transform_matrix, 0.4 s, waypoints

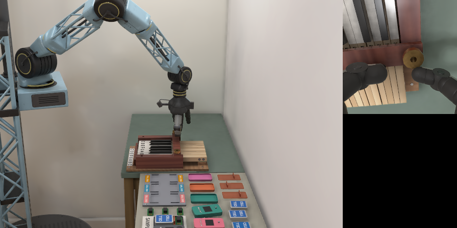R 653 -214 90, 0 0 -100, 45 89 0, 32, tips 0 -29 157, 30 122 160, 0 26 160, -30 125 157. Camera 6 -2009 833, 30 90 -32, 95 -32 0
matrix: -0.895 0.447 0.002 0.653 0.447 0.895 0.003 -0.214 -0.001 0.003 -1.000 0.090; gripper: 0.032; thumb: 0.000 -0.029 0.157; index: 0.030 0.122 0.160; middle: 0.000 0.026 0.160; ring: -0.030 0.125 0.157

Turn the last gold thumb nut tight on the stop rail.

matrix: -0.921 0.388 0.000 0.666 0.388 0.921 0.003 -0.180 0.002 0.003 -1.000 0.089; gripper: 0.031; thumb: 0.000 -0.030 0.158; index: 0.030 0.126 0.155; middle: 0.000 0.027 0.160; ring: -0.030 0.124 0.157
